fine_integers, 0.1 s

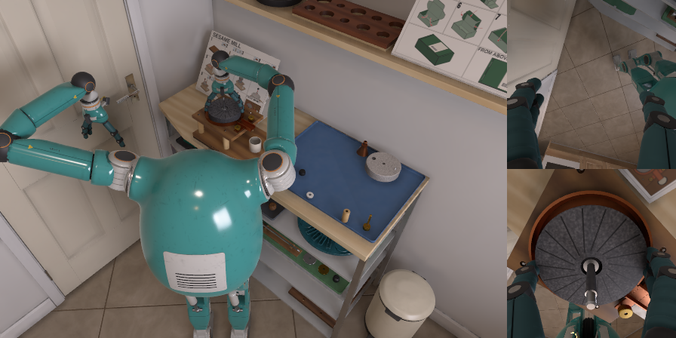R 545 -30 152, 2 -1 -100, 3 -100 1, 126, tips 0 -77 144, 12 76 145, -12 75 146. L 251 378 239, 0 -1 -100, -35 -94 1, 126, tips 0 75 145, 12 -74 147, -12 -74 147. Base. Camera -796 -186 1198, 69 2 -73, 2 -100 0
54462,-2969,15247,31356,500,278,12610,0,-7696,14399,1152,7640,14525,-1151,7523,14553,25101,37771,23868,30856,-5558,12,12610,0,7515,14544,1152,-7409,14653,-1151,-7409,14653,0,0,0

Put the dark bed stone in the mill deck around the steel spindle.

54463,-2971,15447,31333,511,289,12610,0,-8096,14299,1151,7940,14425,-1151,7823,14453,25130,37777,23910,30855,-5558,25,12610,0,7515,14544,1152,-7409,14653,-1151,-7409,14653,0,-3,1
